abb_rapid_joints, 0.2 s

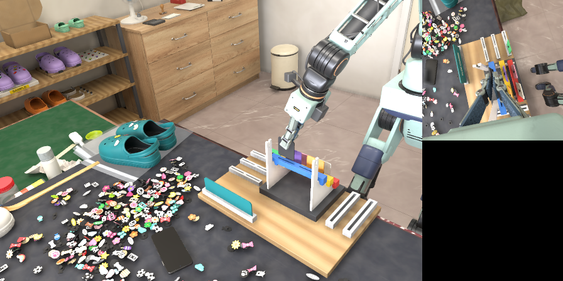R joints -12 33 -24 95 -12 51 -92, 548 -160 211, 1 -38 -92, -100 -2 0, 4. Torso joints 305. Base. Camera 1229 339 771, -53 -65 -54, -72 68 -11
MoveAbsJ [-11.6,33.2,-23.8,95.3,-12.1,50.5,-91.8], vmax, fine, tool0;
g_MoveTo 4.2;
Set_torso [305.2];
Set_base [0.0,0.0,0.0];

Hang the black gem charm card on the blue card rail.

MoveAbsJ [-11.3,33.4,-23.6,95.8,-11.9,49.7,-91.8], vmax, fine, tool0;
g_MoveTo 0.0;
Set_base [0.0,-0.1,0.0];
